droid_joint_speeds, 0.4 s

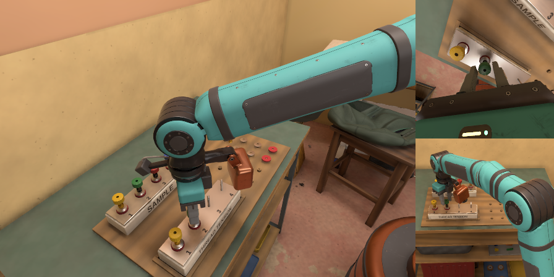R joints -16 19 90 0 71 168, 802 211 824, 0 0 -100, 48 -88 0, 35. Camera 646 530 1279, 27 -76 -59, -95 -30 -4

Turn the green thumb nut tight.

[0.01, 0.00, 0.01, 0.01, -0.01, -1.74, 0.68]
